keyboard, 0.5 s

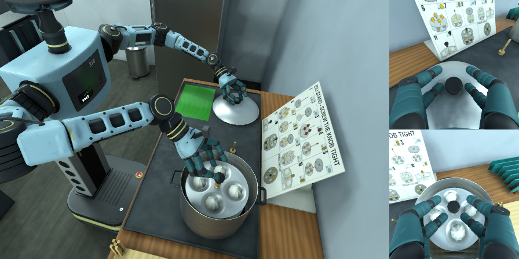R 82 519 333, 70 64 -33, -43 0 -90, 44, tips 19 -30 131, 19 30 131, -19 20 129, -19 -20 129. L 246 673 822, 56 47 -68, -77 0 -64, 41, tips 19 29 131, 19 -29 131, -19 -29 131, -19 29 131. Base. Camera 1556, 4 74 67, 100 -5 0

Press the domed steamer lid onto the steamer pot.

R> d2 x1 middle 0 9 2 ring 0 -9 2 L> d1 f1
